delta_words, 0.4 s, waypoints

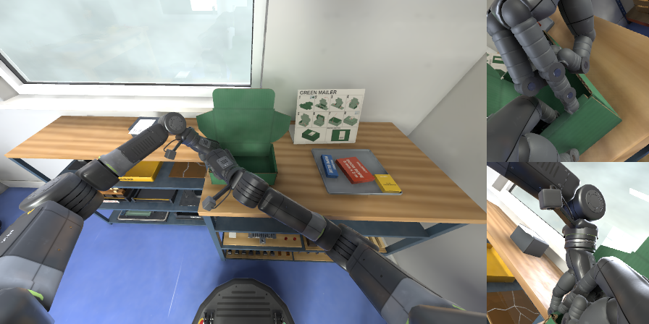R -113 432 376, -36 80 48, -47 -60 64, 0, tips 21 44 80, 17 51 126, 6 43 74, -10 40 66, -23 39 60. L -120 491 434, 1 99 11, -100 0 7, 3, tips 15 -41 122, 19 -59 124, 4 -59 125, -12 -59 121, -28 -58 109. Base. Head 0 42. Camera 520, 0 73 68, 100 0 0

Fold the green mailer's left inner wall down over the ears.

R right 4 down 18 away 2 tipnear 1 tipright 1t501501500i501498499m500499501r500500500l500500500 L down 5 near 1 tipaway 0 close 3t503477489i501518492m501511494r499501500l501500500
